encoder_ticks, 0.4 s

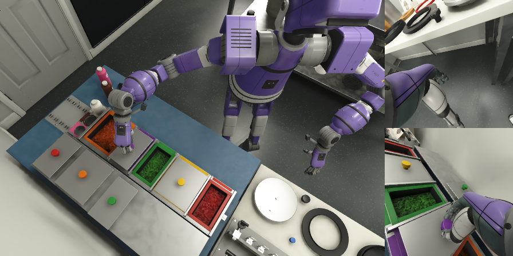R joints -14 46 55 93 68 -74 -29, 275 -601 978, 0 0 -100, 100 -8 0, 21, tips 15 28 124, 24 64 125, 6 65 125, -10 44 56. L joints 30 66 -73 109 15 -44 72, 273 279 750, -25 0 -97, -97 1 25, 96, tips 15 12 123, 21 -106 124, 4 -106 125, -13 -107 122. Torso joints 518. Base. Camera 649 -369 1894, -45 3 -89, 1 100 3
1887,2568,2670,3109,2820,1201,1721,21,15,28,124,24,64,125,6,65,125,-10,44,56,2384,2798,1221,3291,2215,1543,2869,96,15,12,123,21,-106,124,4,-106,125,-13,-107,122,518,0,0,2048

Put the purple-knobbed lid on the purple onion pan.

1892,2554,2659,3089,2833,1212,1697,6,16,45,119,23,57,123,6,56,121,-10,43,56,2384,2798,1221,3291,2215,1544,2869,96,15,12,123,21,-106,124,4,-106,125,-13,-107,122,518,0,0,2048
